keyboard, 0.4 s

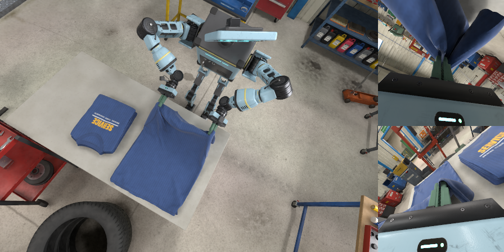R -24 1019 555, -46 27 -85, -75 40 53, 3. L 287 1016 385, -44 27 -86, 86 39 -32, 3. Base. Camera 2043, 14 91 38, 99 -15 0

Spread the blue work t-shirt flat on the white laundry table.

R> d4 f3 w7 e2 l6 z2 L> d6 f4 w5 i5 q2 j4 x2
